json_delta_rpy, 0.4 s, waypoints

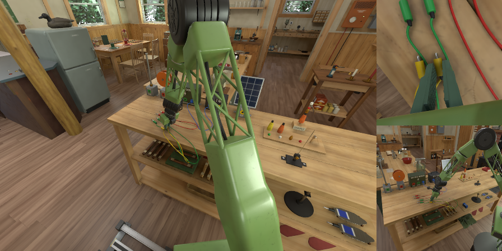R 803 254 885, 30 23 -93, 60 -80 0, 13. Base. Head -6 38. Camera 26 186 1502, 78 -8 -62, -10 -100 0

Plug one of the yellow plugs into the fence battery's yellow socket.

{"arm": {"position": {"x": 0.0, "y": 0.0, "z": 4.9}, "grip": 0.00}}
